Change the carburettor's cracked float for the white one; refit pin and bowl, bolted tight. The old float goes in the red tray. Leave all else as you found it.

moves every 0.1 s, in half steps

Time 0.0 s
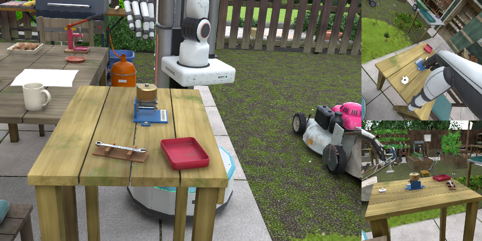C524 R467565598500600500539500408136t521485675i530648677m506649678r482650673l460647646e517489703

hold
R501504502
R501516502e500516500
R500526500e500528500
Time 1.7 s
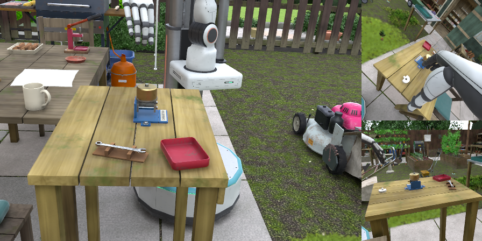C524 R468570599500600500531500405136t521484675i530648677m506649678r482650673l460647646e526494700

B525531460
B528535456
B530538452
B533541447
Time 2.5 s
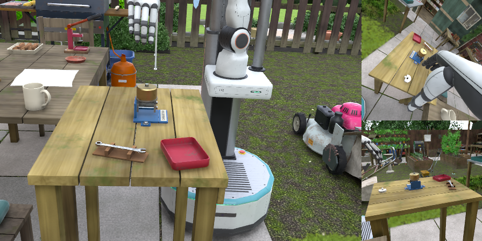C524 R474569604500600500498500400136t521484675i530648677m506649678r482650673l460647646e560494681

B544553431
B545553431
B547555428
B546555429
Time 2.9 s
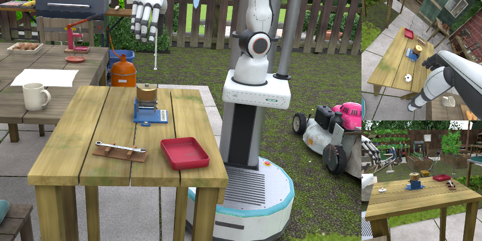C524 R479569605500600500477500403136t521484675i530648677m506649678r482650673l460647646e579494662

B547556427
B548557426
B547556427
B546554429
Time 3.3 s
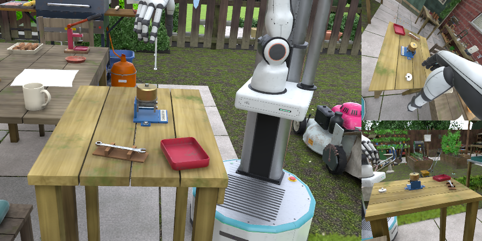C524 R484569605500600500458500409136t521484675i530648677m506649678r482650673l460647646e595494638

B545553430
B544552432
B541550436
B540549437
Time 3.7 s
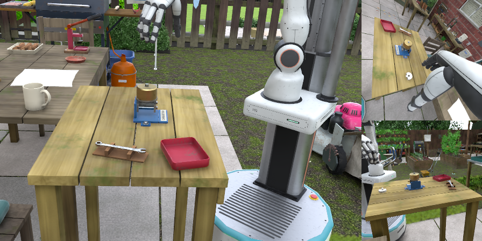C524 R489569605500600500438500421136t521484675i530648677m506649678r482650673l460647646e604494614

B538546440
B536543444
B533540448
B530537452
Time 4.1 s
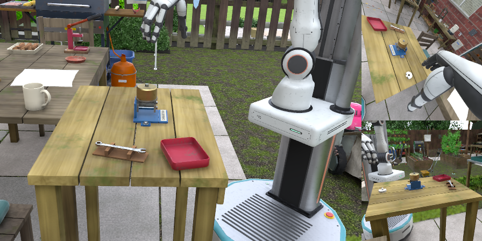C524 R492569603500600500427500431136t521484675i530648677m506649678r482650673l460647646e607494593

B527534457
B523530463
B520526467
B517522472
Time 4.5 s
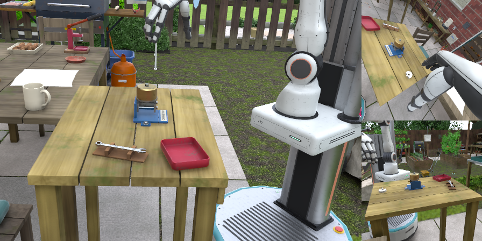C524 R494569602500600500419500441136t521484675i530648677m506649678r482650673l460647646e608494578

B514517478
B510513483
B506509489
hold
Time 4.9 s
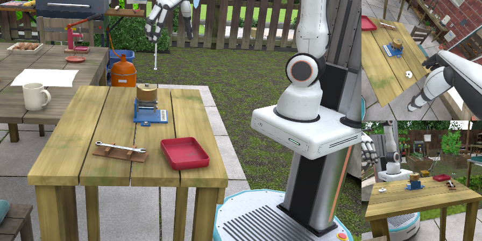C524 R495569602500600500416500445136t521484675i530648677m506649678r482650673l460647646e607494571

hold
hold
hold
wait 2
Ri498500500m500482499r500493501l500499500
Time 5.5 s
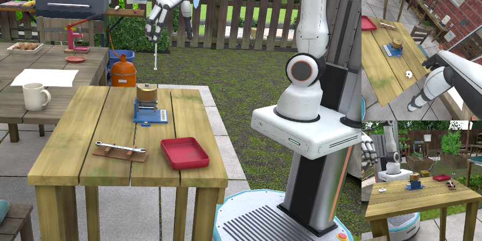C524 R495569602500600500416500445136t521484675i530648677m506649678r482650673l460647646e607494571

Ri495500500m500444486r500461498l502479508
Ri493500499m502421452r502417467l507436502
Ri494500499m503437432r503419431l510413468
Rm503471446r502455430l507435435
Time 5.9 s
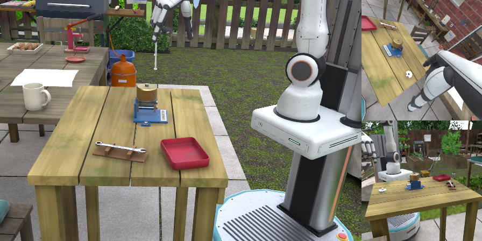C524 R495569602500600500416501445102t521484675i523648676m507568632r484567639l467581646e607494571

Rr501490460l502474442
Rm500499493r501499490l500499470
Rr501500497l501500495
R501500497t500503501i500489502r501500494l501501496
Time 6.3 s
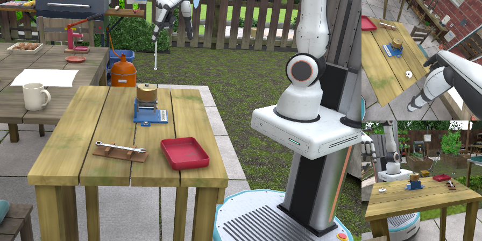C524 R495569602500600500416500445099t521484675i522648676m508562606r486557599l469555588e607494571

R500500491500502500500t500509501i500483502
R497502481500506500500t500511501i500482501r500500497
R492506468500510500500t500512500i500487500
R489508458500512500500t500512500i500487500
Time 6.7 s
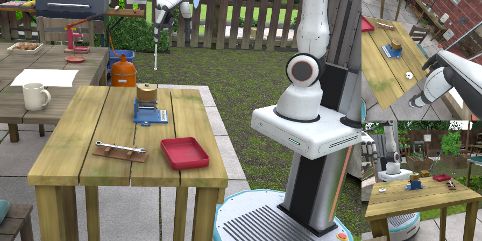C524 R494570598501600500414501449077t522496677i522628678m508562606r486557594l470555585e609494570

R489510449501514502500t500513500i500486500
R489512445501514502500t500513500i500487496
R488510443501516502500t500512500i500488489
R487510446498516501500t500511500i501488480
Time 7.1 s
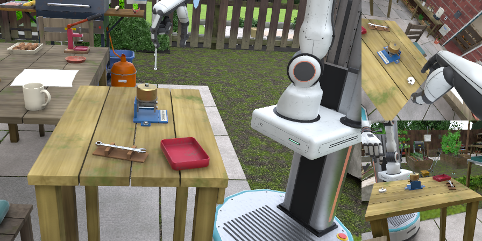C524 R491573586501600501409501459052t522512677i522610673m508562606r486557594l470555585e614493567

R487510446499516503500t500510497i502489484
R487512446501514502500t500510491i502490491
R488510443501514502500t501511482i502490497
R487512444498516501500t501510481i501490499
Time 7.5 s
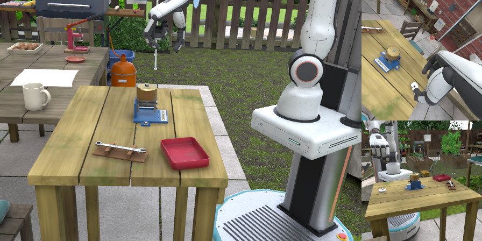C524 R489576574501600501405501470031t522526668i524596657m508562605r486557594l470555585e617493566

R487510446498516501500t501510487i500494500
R487512446499516503500t501510495i500495500
R487512446501516502500t501509499i500495500
R487512446500516500500
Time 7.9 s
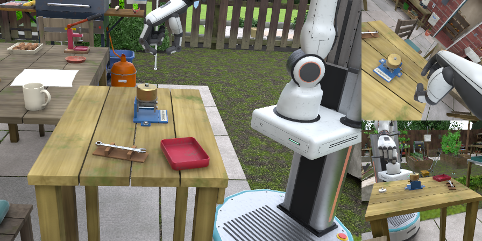C524 R485579562501600500402501482015t524539655i525589657m508562605r486557594l470555585e617493567

R487510446498514501500t501504500
R487510446499514503500
R487512446501516502500t500502500
R487512446500516500500t500503500
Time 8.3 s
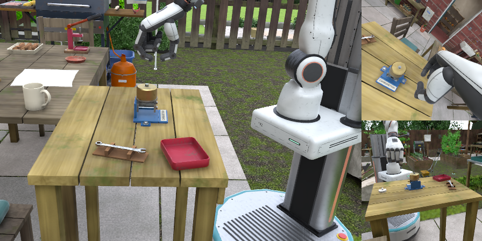C524 R482581550500600501400500493009t524543655i525587657m509562605r486557594l470555585e615493567

R487510446498516501500t500504500
R487510446498516501500t500502499i500497499m500500499r500500499l501500499
R487512446498516501500i501499500m500500501r499500500
R488514447500516500500t500501499i501498499m500500501
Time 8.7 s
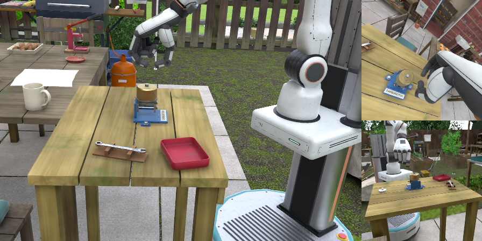C524 R479584538500600500400500506006t524546654i525586657m509561604r486557594l470555584e609493566

R488510452501514502500t500501500i501500500
R490508455499512503500i499500500
R493506470498508501500
R496502484500504500500r501500500
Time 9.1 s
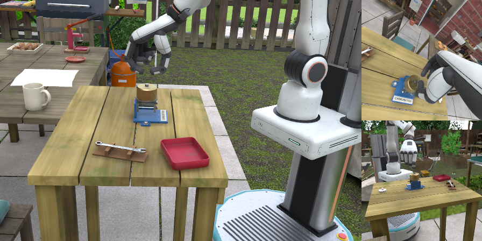C524 R477586529500600500401500515005t524547654i525586657m509561606r485557594l470555584e604494563

R500500496500502500500
R502500499
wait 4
Ri501500500
R503498501
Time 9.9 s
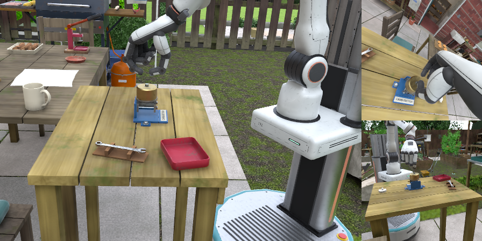C524 R477586528500600500401500516005t524547654i525586657m509561606r486557594l470555584e603494563

R504498503
Ri499500500
R501498502
hold
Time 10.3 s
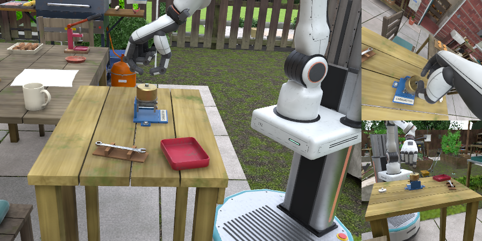C524 R477586528500600500401500515005t524547654i525586657m509561606r486557594l470555584e604494563

hold
R501502502500504500500
R501506502500512500500
R502512504500524500500
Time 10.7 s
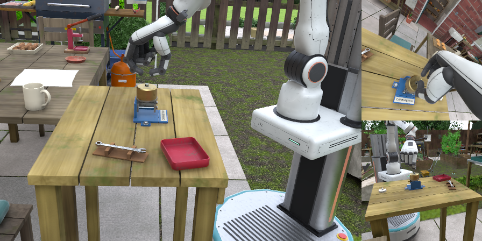C524 R477587529500600500402500522005t524547654i525586657m509561606r486557594l470555584e603494563

R505520504500538500500
R503526505500540500500
R502530504500536500500
R502524504502524499500
